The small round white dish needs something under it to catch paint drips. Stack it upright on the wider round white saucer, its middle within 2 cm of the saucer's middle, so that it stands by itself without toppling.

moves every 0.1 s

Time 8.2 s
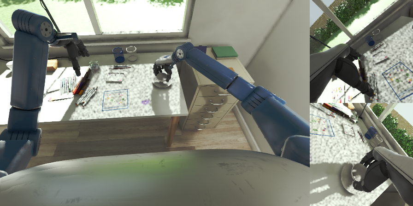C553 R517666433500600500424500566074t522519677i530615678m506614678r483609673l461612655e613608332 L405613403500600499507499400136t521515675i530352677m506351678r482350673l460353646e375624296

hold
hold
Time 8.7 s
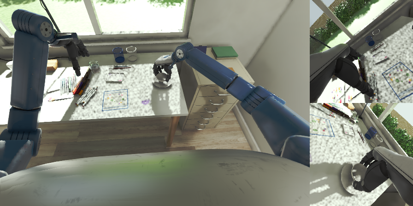C553 R517667433500600500424500565074t522519677i530615678m506614678r483609673l461612655e612609332 L405613403500600499507499400136t521515675i530352677m506351678r482350673l460353646e375624296

R502512498
R502508499
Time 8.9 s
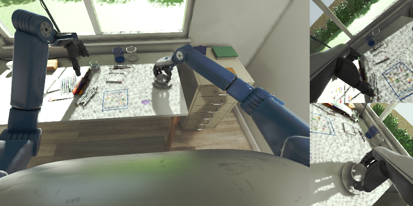C553 R517670433500600500424500565074t522519677i530615678m506614678r483609673l461612655e612610331 L405613403500600499507499400136t521515675i530352677m506351678r482350673l460353646e375624296

R501504498
hold
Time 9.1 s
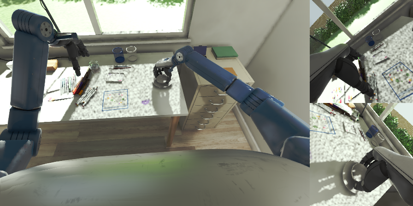C553 R517671433500600500424500565074t522519677i530615678m506614678r483609673l461612655e612610331 L405613403500600499507499400136t521515675i530352677m506351678r482350673l460353646e375624296

R501498499
hold
hold
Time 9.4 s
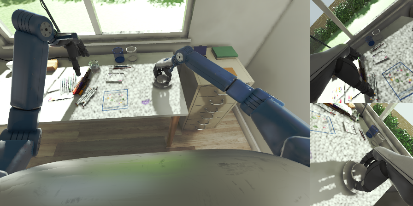C553 R518671433500600500424500565074t522519677i530615678m506614678r483609673l461612655e612610331 L405613403500600499507499400136t521515675i530352677m506351678r482350673l460353646e375624296

hold
R500500499
R500502499
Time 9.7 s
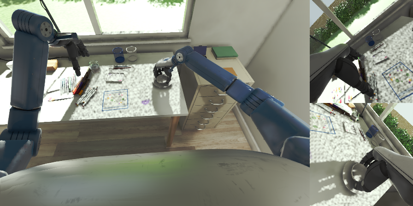C553 R517671433500600500424500565074t522519677i530615678m506614678r483609673l461612655e612610331 L405613403500600499507499400136t521515675i530352677m506351678r482350673l460353646e375624296

R500504499501501500500
R501498499500500500500
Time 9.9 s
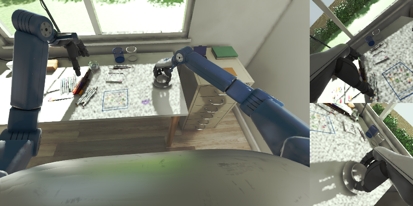C553 R517672433500600501425500566074t522519677i529615678m506613678r483609673l461612655e612611331 L405613403500600499507499400136t521515675i530352677m506351678r482350673l460353646e375624296

hold
hold
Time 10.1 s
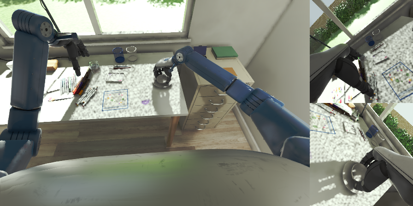C553 R518671433500600500424500565074t522519677i529615678m506613678r483609673l461612655e612611331 L404613403500600499507499400136t521515675i530352677m506351678r482350673l460353646e375624296

hold
hold
hold
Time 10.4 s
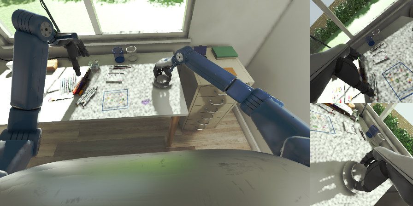C553 R518671433500600500424500565074t522519677i529615678m506613678r483609673l461612655e612611331 L405613403500600499507499400136t521515675i530352677m506351678r482350673l460353646e375624296

Rt501507500i500496500m500498500
R500498499t500502500i500499500m500499500
